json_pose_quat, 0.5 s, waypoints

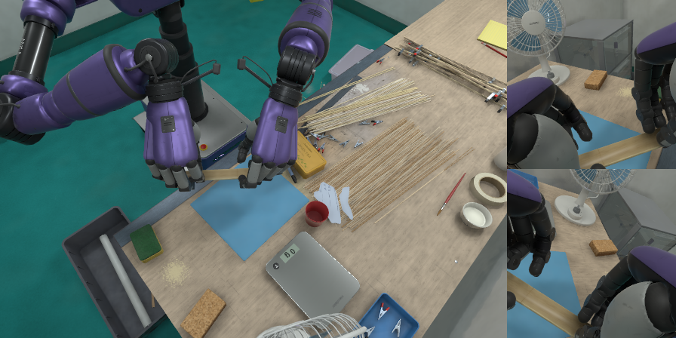R 765 -405 120, 3 9 -100, 79 -62 -3, 9, tips 27 64 217, 36 96 219, 7 101 218, -22 99 213, -49 98 191. L 844 -301 113, -27 -37 -89, -78 62 -2, 25, tips 29 -46 196, 29 -119 197, 11 -76 130, -17 -70 116, -37 -68 105. Camera 1226 -600 866, -40 37 -84, 67 74 0
{"right": {"position": [0.765, -0.405, 0.120], "rotation": [0.034, -0.899, -0.436, -0.032], "gripper": 0.009, "thumb": [0.027, 0.064, 0.217], "index": [0.036, 0.096, 0.219], "middle": [0.007, 0.101, 0.218], "ring": [-0.022, 0.099, 0.213], "little": [-0.049, 0.098, 0.191]}, "left": {"position": [0.844, -0.301, 0.113], "rotation": [0.206, 0.420, -0.876, 0.112], "gripper": 0.025, "thumb": [0.029, -0.046, 0.196], "index": [0.029, -0.119, 0.197], "middle": [0.011, -0.076, 0.130], "ring": [-0.017, -0.070, 0.116], "little": [-0.037, -0.068, 0.105]}}

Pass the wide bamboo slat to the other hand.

{"right": {"gripper": 0.000, "thumb": [0.029, 0.089, 0.208], "index": [0.036, 0.084, 0.214], "middle": [0.007, 0.095, 0.216], "ring": [-0.021, 0.094, 0.212]}, "left": {"position": [0.839, -0.308, 0.088], "rotation": [0.211, 0.415, -0.879, 0.105], "gripper": 0.026, "thumb": [0.029, -0.046, 0.195], "ring": [-0.018, -0.070, 0.115], "little": [-0.036, -0.069, 0.104]}}
